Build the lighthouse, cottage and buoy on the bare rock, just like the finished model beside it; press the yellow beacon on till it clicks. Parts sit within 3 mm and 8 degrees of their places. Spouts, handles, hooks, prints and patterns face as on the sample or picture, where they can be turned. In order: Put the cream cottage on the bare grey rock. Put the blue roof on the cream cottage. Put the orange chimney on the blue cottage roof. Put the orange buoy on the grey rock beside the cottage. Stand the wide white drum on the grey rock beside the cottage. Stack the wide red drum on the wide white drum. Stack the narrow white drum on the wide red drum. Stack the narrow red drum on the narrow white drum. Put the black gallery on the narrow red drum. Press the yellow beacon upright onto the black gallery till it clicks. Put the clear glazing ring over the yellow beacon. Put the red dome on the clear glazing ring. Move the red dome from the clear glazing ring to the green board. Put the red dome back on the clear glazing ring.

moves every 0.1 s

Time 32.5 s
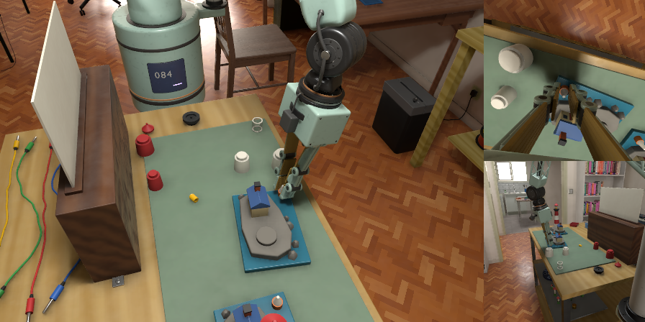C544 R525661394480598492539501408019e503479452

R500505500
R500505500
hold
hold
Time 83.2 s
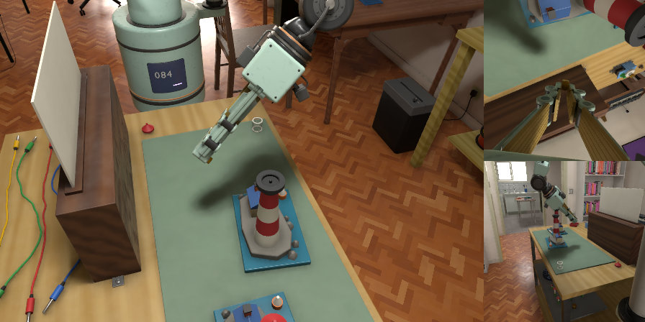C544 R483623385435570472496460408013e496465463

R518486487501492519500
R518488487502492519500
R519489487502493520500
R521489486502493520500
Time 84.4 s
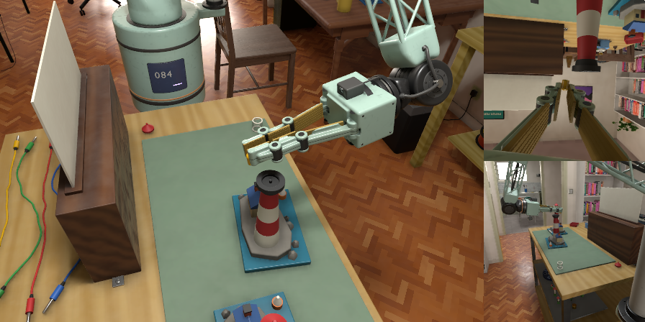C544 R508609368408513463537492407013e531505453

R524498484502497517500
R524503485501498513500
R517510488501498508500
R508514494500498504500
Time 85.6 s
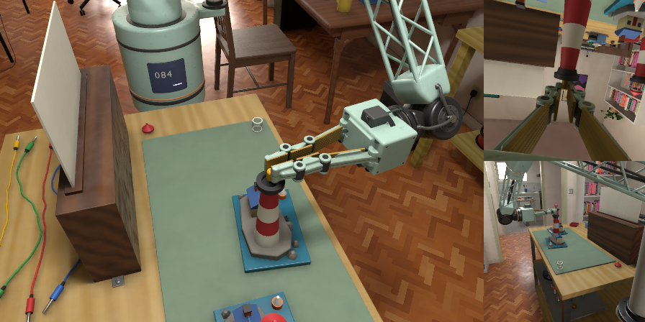C544 R516614363408500461539501408013e538523449

R500505500
R500506500
R500506500
R500506500
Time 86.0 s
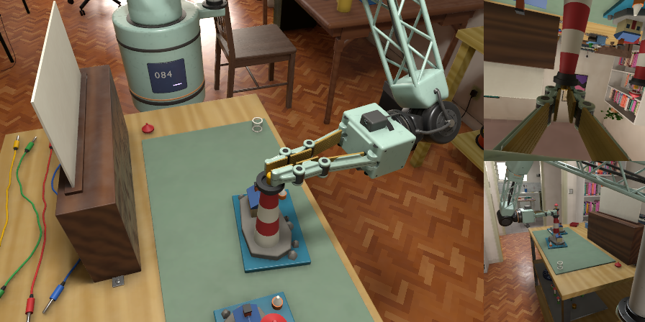C544 R516616363408500461539500408013e539525449

R500505501
R500507500
R500509500
R500500500500500500500
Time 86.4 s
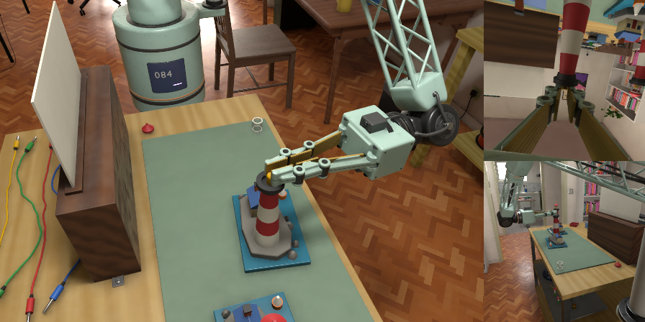C544 R516617363408499461539500408013e539527448

R500499500501500499500
hold
hold
hold
R500500500
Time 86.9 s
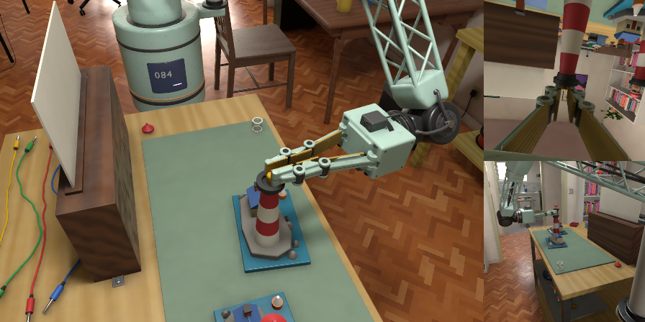C544 R516616363408500461539500408013e539526449

R500500500500500500513
hold
R500500500
hold
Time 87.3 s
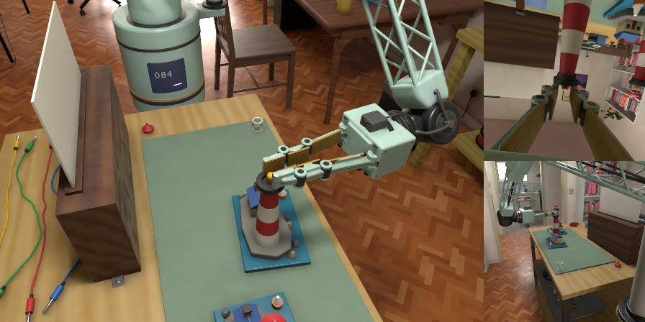C544 R516616363408500461539500408026e539526449

hold
hold
R501490502
R502482507501500499500
R507484523502500495500
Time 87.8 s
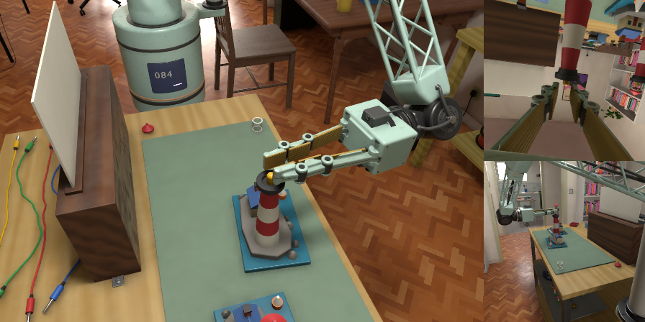C544 R516614363408500461539501408026e539522450

R513495539503500491524
R516505547505501487500
R515511547506502483500
R514515545507502481500
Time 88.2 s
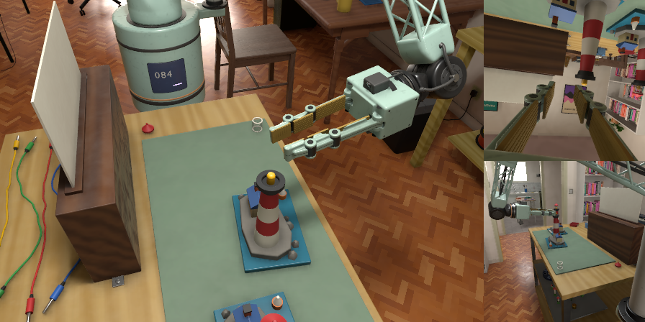C544 R522614381410517460541499409050e541507463

R514516545508502480500
R512517544509503480500
R509517544509503480500
R507518545509503480500
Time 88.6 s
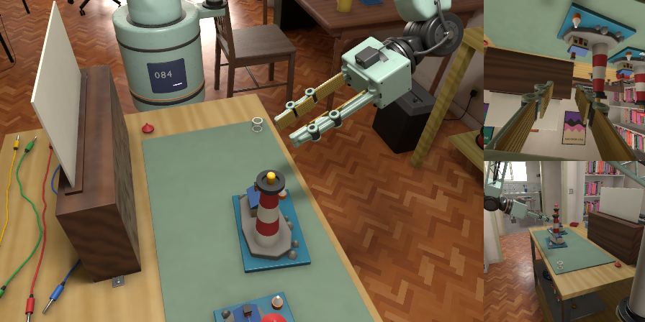C544 R527621400418543463540498408050e538491474

R505517546509503480500
R501518546509503479500
R498518545509503479500
R495517545510503479500
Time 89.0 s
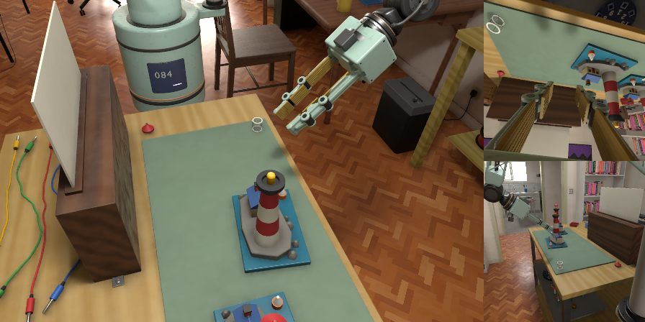C544 R527627417430564468539497408050e530475484

R493517545510503480500
R489516545510503480500
R488517545510503480500
R485516543511503480500
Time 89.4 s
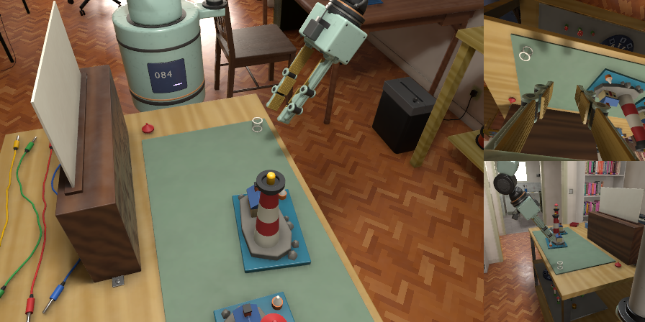C544 R523635438451584478537497407050e517461491

R485517542511503480500
R484519541510503481500
R485521540509502483500
R487523534507502488500
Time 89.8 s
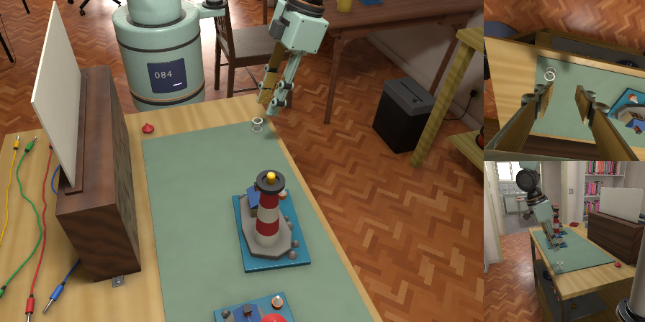C544 R518642453471595487535498406050e506452492

R489523526506501492500
R492522515
R495517506
R498510503
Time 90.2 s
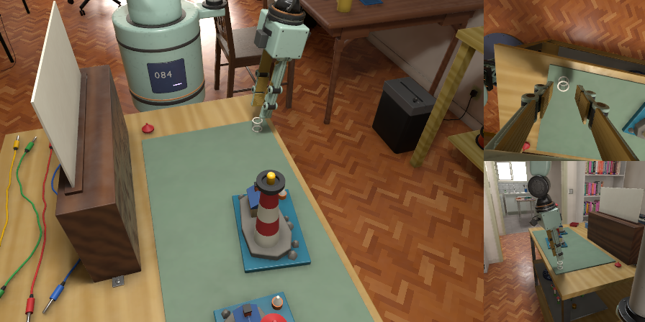C544 R514651462481598492534499406050e507455489

R499504501501501500500
hold
hold
R499507500
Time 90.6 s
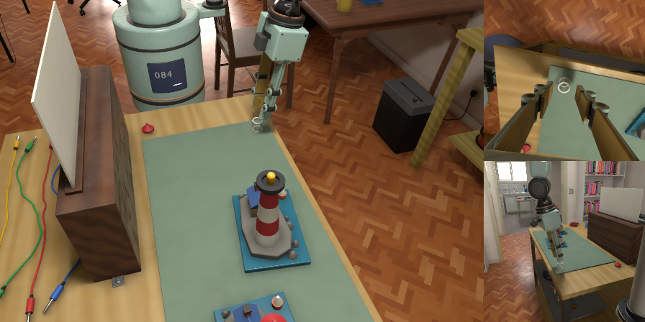C544 R514653462481598493533500406050e507456488

R497514499
R496519498
R496519499
R497516499
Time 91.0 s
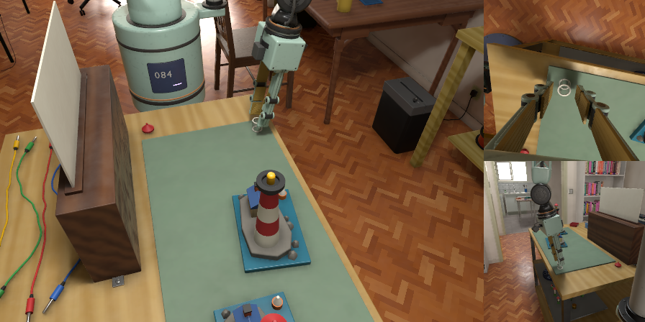C544 R512660462480598494533501406050e511461483

R498511499
R499505500
hold
hold
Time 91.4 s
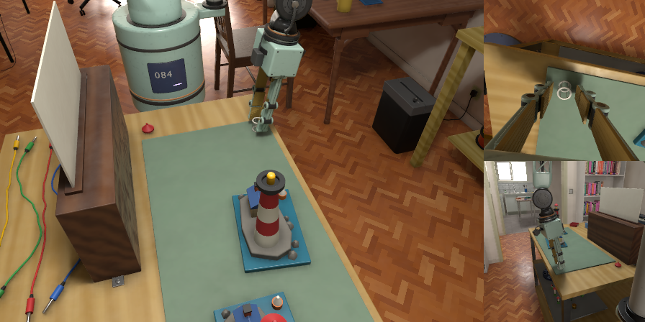C544 R512663462480598494533500406050e513464481

R500499499500500500476
hold
R500500500
hold
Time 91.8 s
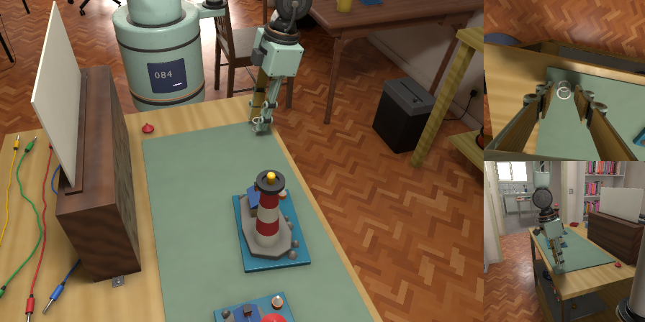C544 R512662462480598494533500406039e513463481

hold
hold
hold
R500500500500500500497
R500500500500500500497
R500500500500500500497
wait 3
R500490498
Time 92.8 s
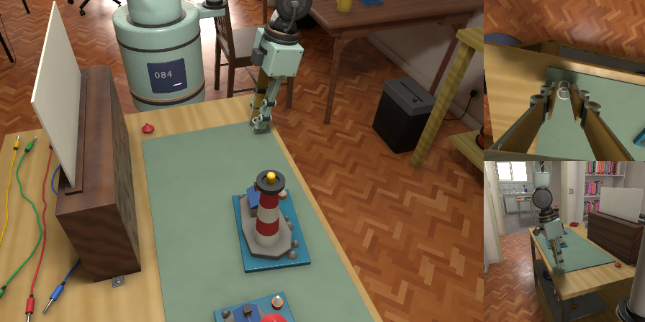C544 R512662462480598494533501406029e513463481

R500479495
R500469485500501500500
R500466473500503500500
R499466463500506500500
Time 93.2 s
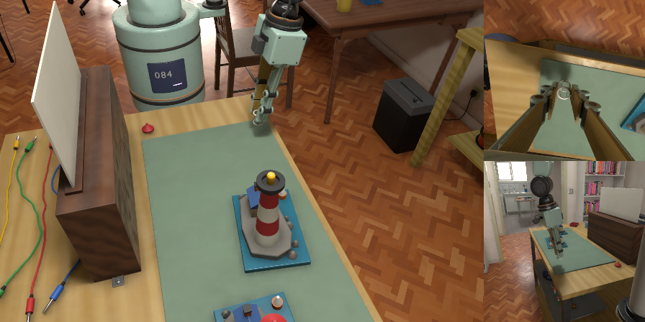C544 R512649454481598494530500405029e503455484

R500468457500508500500
R501471453500509500500
R501472452500509500500
R500473452499509500500
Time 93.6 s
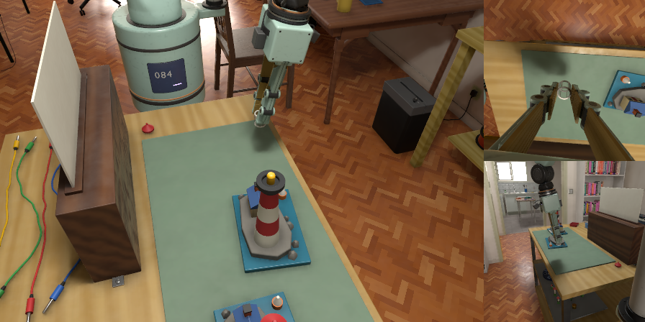C544 R512638437481598498519501402029e492451481

R500473451498509501500
R500473451498509501500
R500474452499509501500
R500474451499509501500
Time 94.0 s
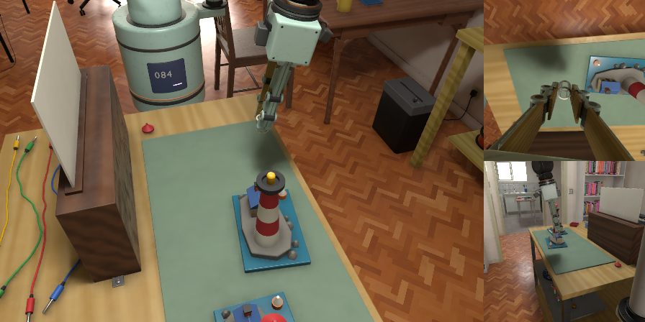C544 R512627417481598500506501400029e486451476

R500474451498509501500
R500474452498509501500
R500474452498509501500
R500474451499509501500
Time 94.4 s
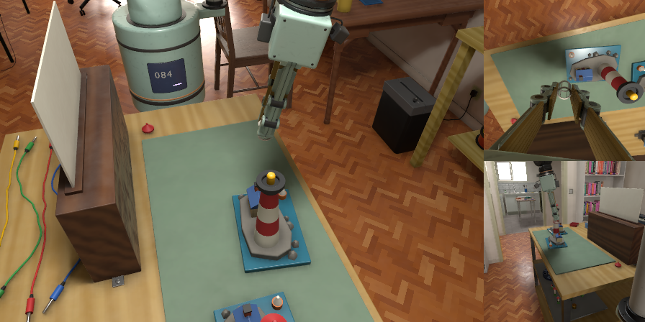C544 R512614394480598503491501400029e482454469

R500474451499509501500
R500474451498509500500
R500476451498509501500
R500479451498508501500
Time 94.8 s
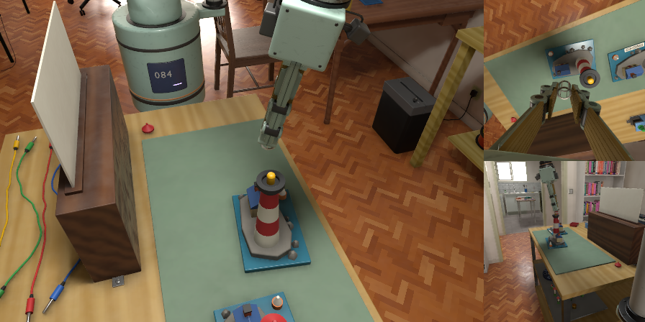C544 R513602374481598506478501402029e480459461

R501486453499506501500
R500501464
R500515477
R500522490
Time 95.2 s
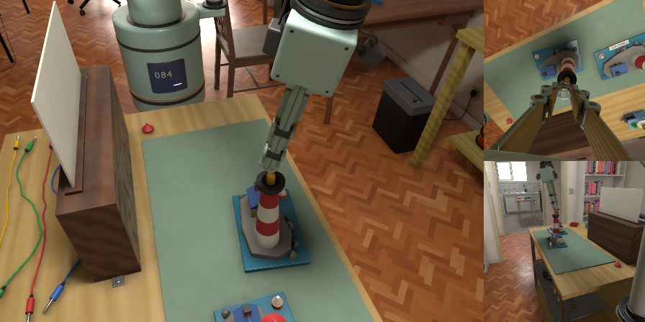C544 R513604361480598507474502403029e481468451

R500518497
R500511500498500500500
hold
hold
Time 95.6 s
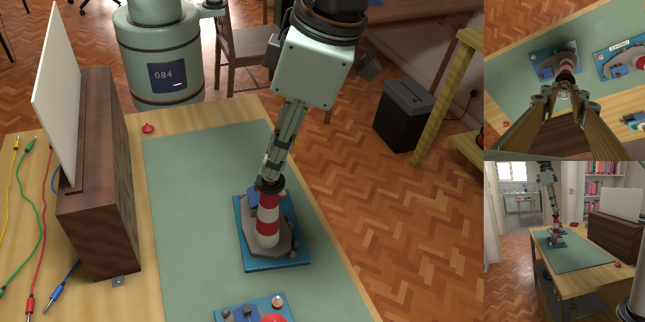C544 R513607361480598506474500403029e482470449

hold
hold
R500502499
R501505499
R501507499
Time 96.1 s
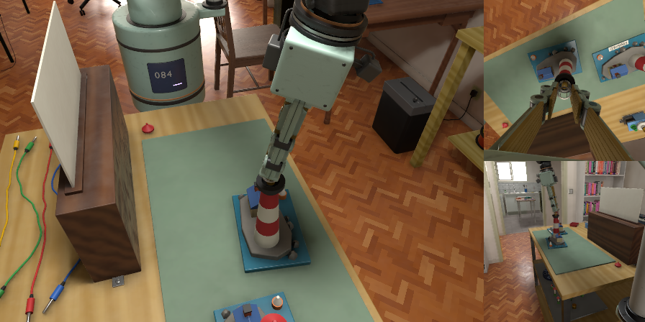C544 R513608361480598505474500403029e482470449

R500506500
R500505500
R500505500
R500506500
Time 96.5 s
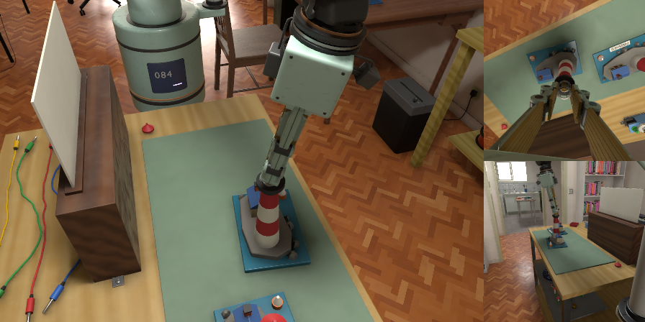C544 R513611361480598505474500403029e483471448

R500505500
R500503500
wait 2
R500501500500500500512
hold
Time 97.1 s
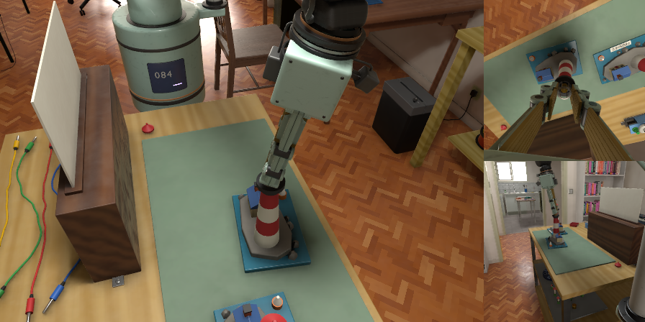C544 R513612361480598506474500403029e483471448

hold
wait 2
R500500500
hold
hold
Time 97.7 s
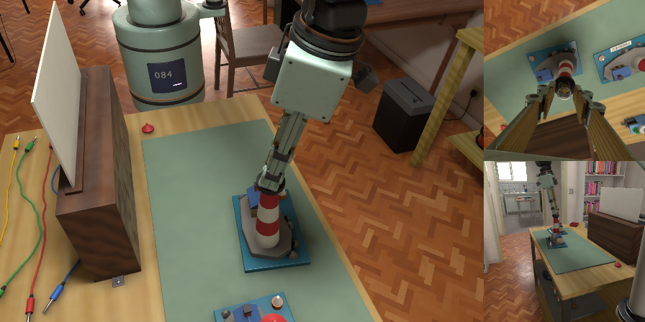C544 R513612361480598505474500403041e483472448

R500490500
R498479503
R489473514
R479478527500501500514
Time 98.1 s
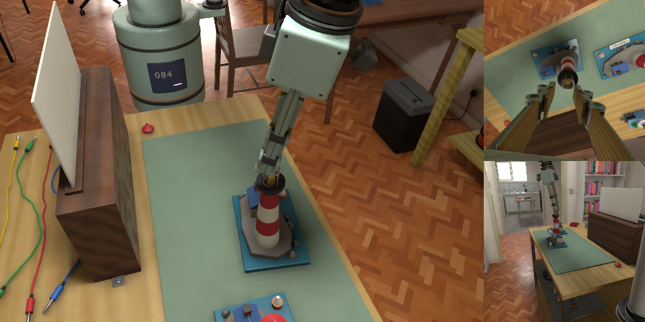C544 R511606363480598505474500403041e481467452

R471491537501502501500
R468504541502503502500
R467514543502503503500
R467518543502504503500
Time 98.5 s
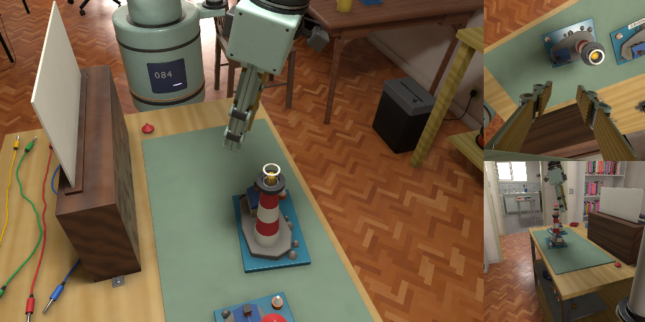C544 R497607382479597506470499404055e474456462

R468519543503504503500
R468522541503504503500
R468522541503504503500
R468522542503504503500
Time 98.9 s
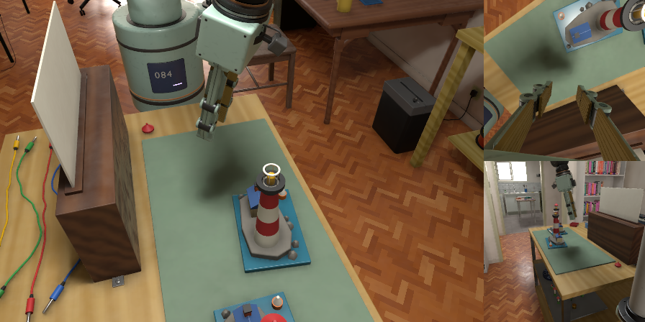C544 R483616399476597509465500406055e469451467

R468522541503503503500
R468522541502503503500
R468522541502504503500
R468522541502504503500
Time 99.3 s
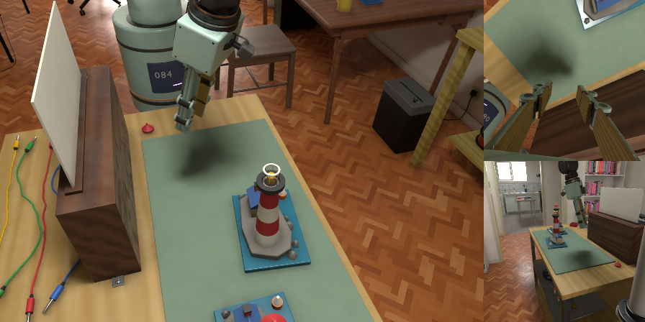C544 R470625417473596512461500408055e466448469

R468521541502504503500
R468521541502503503500
R469521541502503503500
R469522541502504503500
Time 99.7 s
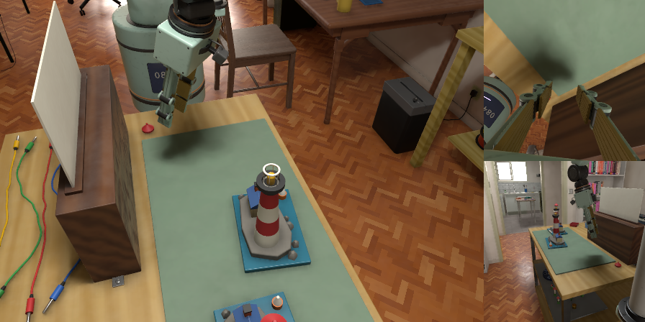C544 R458633432471595514457500410055e463447469

R468522541502504503500
R468522540502503503500
R470524538502503503500
R472525535
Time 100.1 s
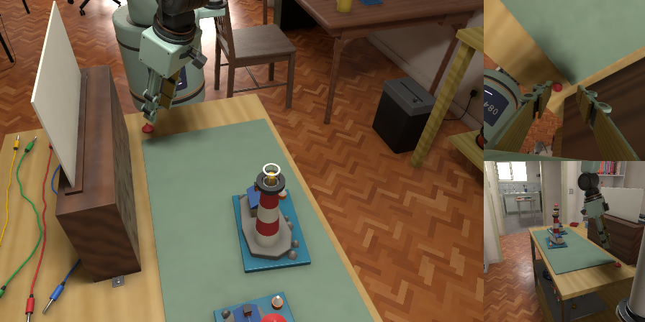C544 R443644451469593517452500412055e461450464

R477525529501502502500
R483523522
R490521513
R494516506
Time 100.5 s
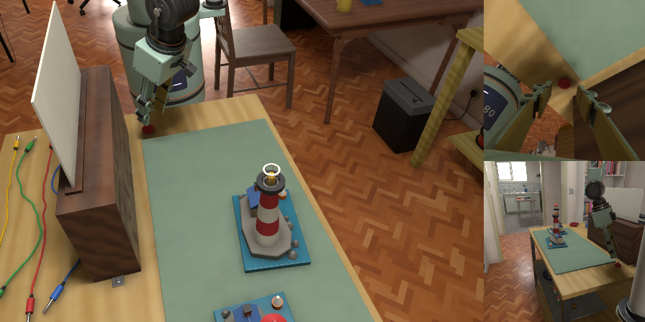C544 R437654459468593518451500413055e460457455

R498509502
hold
hold
hold
R497508501
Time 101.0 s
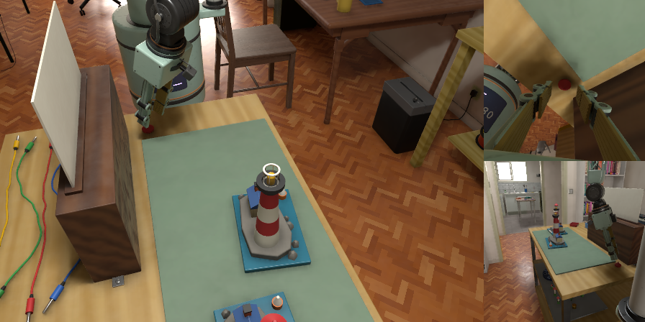C544 R436655459468593518451500413055e461459452

R494516503
R492522504
R492522505
R493519504
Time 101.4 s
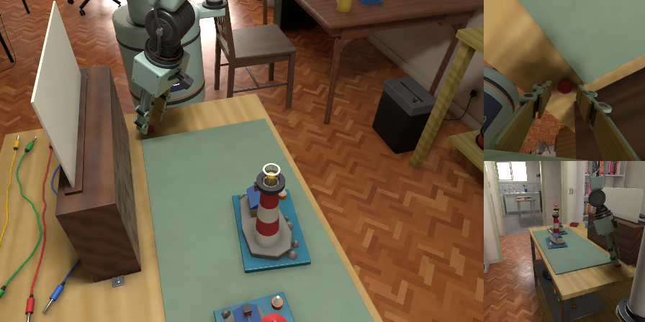C544 R433663461467593518451500413055e461467444

R495513502
R498506501
hold
hold
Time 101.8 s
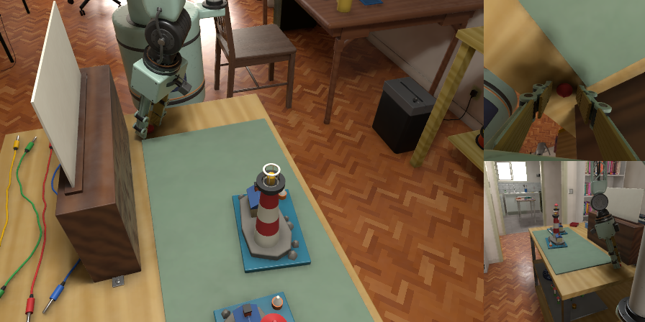C544 R432667461467593518451500413055e461471440

R500499500500500500477
hold
hold
hold
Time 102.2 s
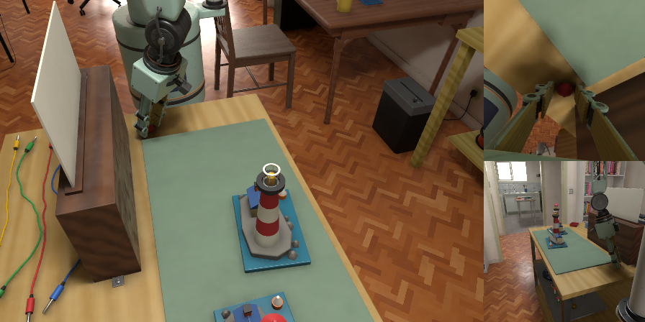C544 R432667461467593518451500413047e461471440

hold
R500500500500500500496
hold
hold
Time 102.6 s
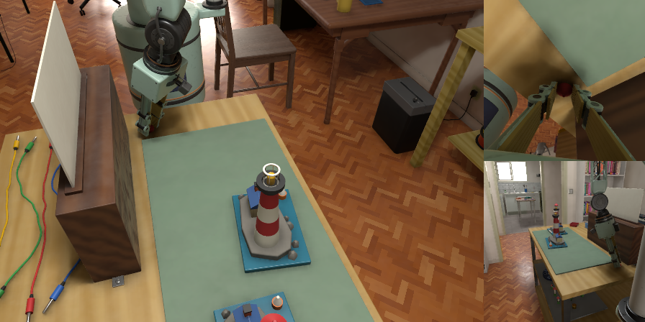C544 R432667461467593518451500413034e461471440

R501490499
R503480496
R509472489
R516470479
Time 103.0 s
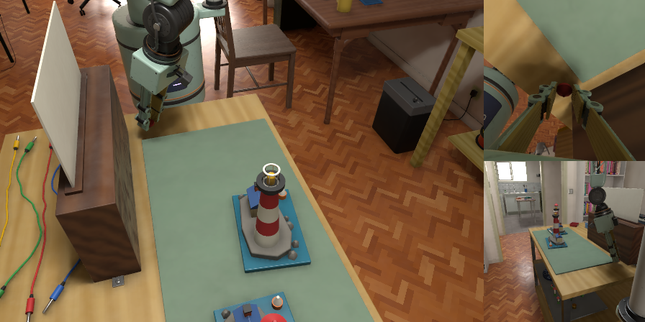C544 R435658458468593518451500413034e460463448

R523470472501499501500
R528471466
R531474463500499500500
R532476462500499499500
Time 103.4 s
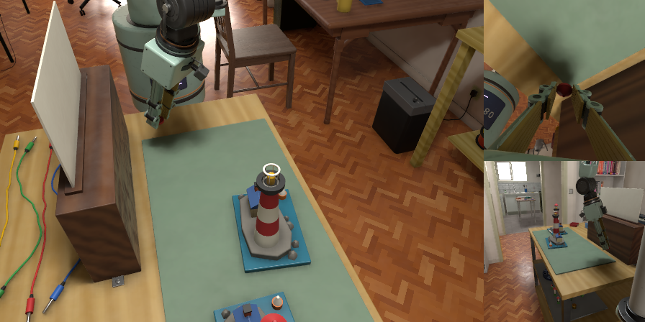C544 R446646444467593518452500412034e463455458

R532477461500498499500
R531477460500498500500
R531477461499498500500
R532478460499498500500
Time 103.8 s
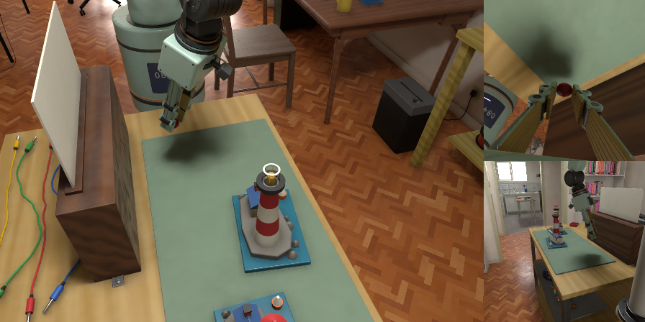C544 R459636428466593517455500411034e467453462

R532477461
R532478460499498500500
R531478461
R531478460499498499500
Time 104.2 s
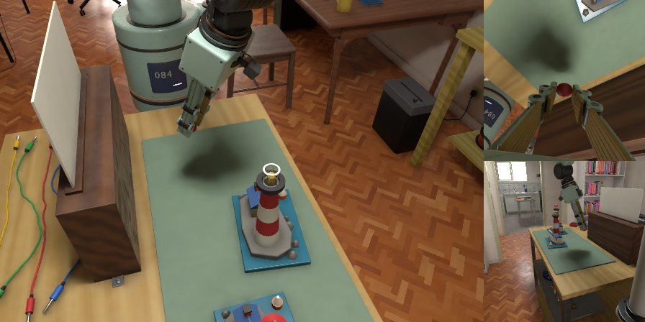C544 R473626411466593517457500410034e471454463

R531477460
R531477460499498500500
R531478460499498500500
R532478461499498500500
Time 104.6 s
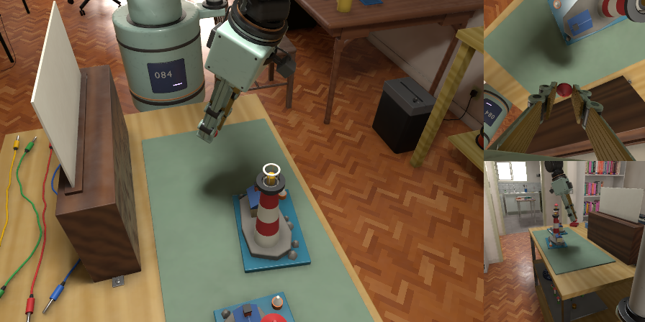C544 R484618397466593516459501409034e475458460

R532478461499498500500
R532478460
R531478460499498500500
R531478461
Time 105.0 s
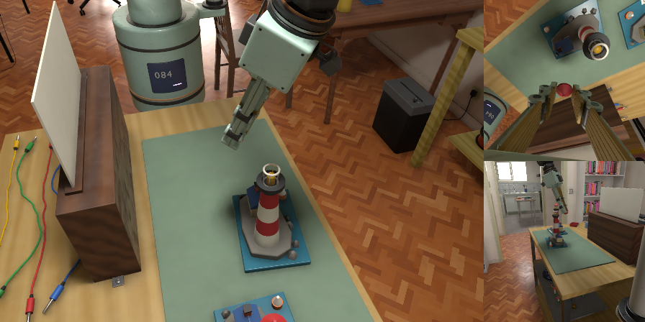C544 R498608381466593516461501408034e481464455

R531481461499498500500
R530484462
R527491466
R522499471
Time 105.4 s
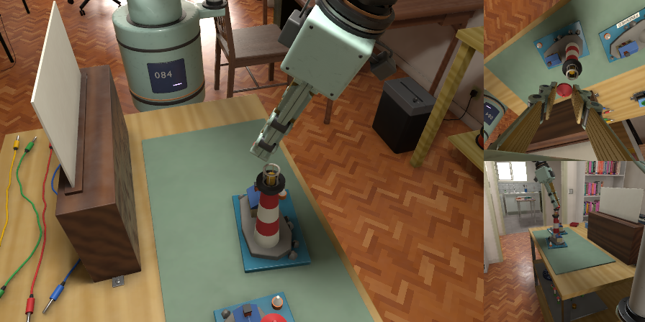C544 R510600365466593515462501407034e488474447

R514509481
R506514491
R500511498
R499505499
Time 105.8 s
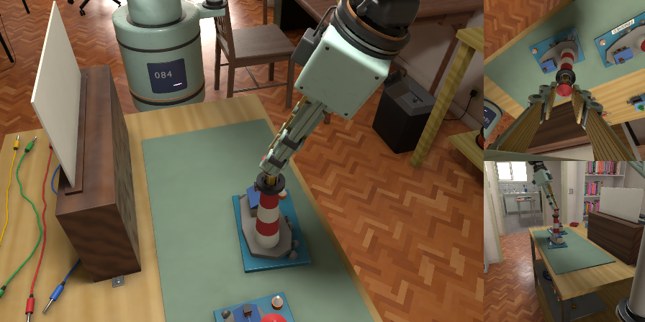C544 R514604360465593514462500407034e491480443

hold
hold
hold
R500501500
R500503500
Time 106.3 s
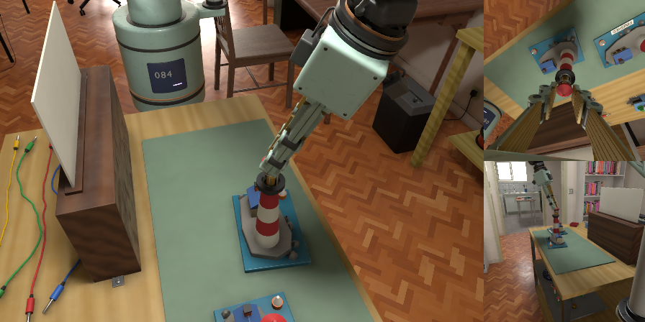C544 R514605360466593514462500407034e490480443

R500505500
R500505500
R500504500
R500504500
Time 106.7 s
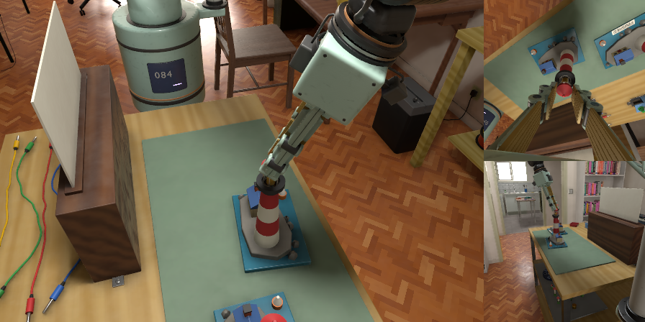C544 R514606360465593514462500407034e491481443

R500505500
R500505500
hold
hold
R500501500500500500512
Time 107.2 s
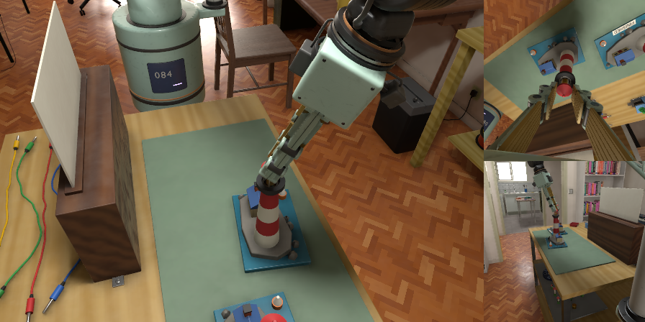C544 R514608360465593514462500407034e491481443

hold
hold
hold
hold
hold
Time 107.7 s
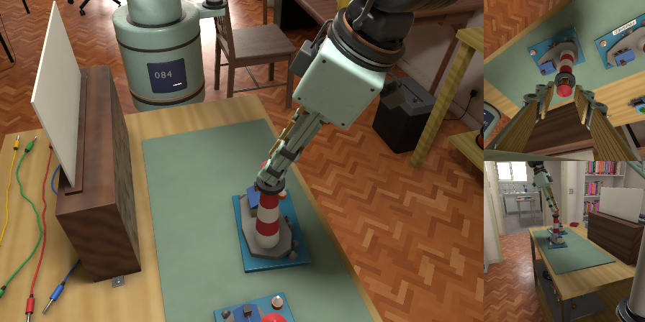C544 R514608360465593514462500407046e491481442

R500491500
R501480500
R507467498
R515462496500500500520
